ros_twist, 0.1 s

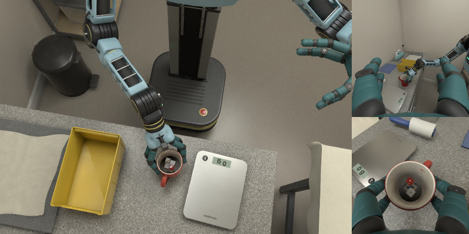R 566 22 65, 57 39 -72, 56 -83 0, 68, tips 19 -42 131, 19 42 131, -19 41 131, -19 -41 131. L 385 313 432, 36 -93 -7, -93 -35 -5, 112, tips 19 66 131, 19 -66 131, -19 -66 131, -19 66 131. Camera 726 76 1057, -30 -6 -95, -18 98 0

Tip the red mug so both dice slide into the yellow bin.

right_twist: {linear: {x: 0.001, y: 0.000, z: 0.100}, angular: {x: 0.00, y: 0.00, z: 0.00}}
right_gripper: {position: 0.053}
right_thumb: {thumb_x: 0.000, thumb_y: 0.000, thumb_z: 0.000}
right_index: {index_x: 0.000, index_y: 0.000, index_z: 0.000}
right_middle: {middle_x: 0.000, middle_y: 0.000, middle_z: 0.000}
right_ring: {ring_x: 0.000, ring_y: 0.000, ring_z: 0.000}
left_twist: {linear: {x: 0.000, y: 0.000, z: 0.000}, angular: {x: 0.00, y: 0.00, z: 0.00}}
left_gripper: {position: 0.112}
left_thumb: {thumb_x: 0.000, thumb_y: 0.000, thumb_z: 0.000}
left_index: {index_x: 0.000, index_y: 0.000, index_z: 0.000}
left_middle: {middle_x: 0.000, middle_y: 0.000, middle_z: 0.000}
left_ring: {ring_x: 0.000, ring_y: 0.000, ring_z: 0.000}
